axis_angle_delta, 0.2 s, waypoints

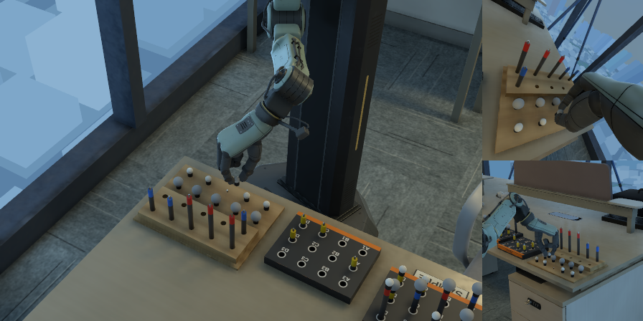R 409 196 76, 7 -2 -100, 93 -36 7, 0, tips 20 43 148, 21 71 149, 8 52 85, -13 48 75. Camera 1146 1079 1204, -47 -56 -68, -76 64 0

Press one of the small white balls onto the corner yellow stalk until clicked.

position: -1.1 4.9 1.7; rotation: -0.08 0.23 -0.97 1.3; thumb: 0.1 0.8 -0.2; index: 0.1 -0.8 -0.2; middle: 0.0 0.0 -0.3; ring: 0.0 0.0 -0.3
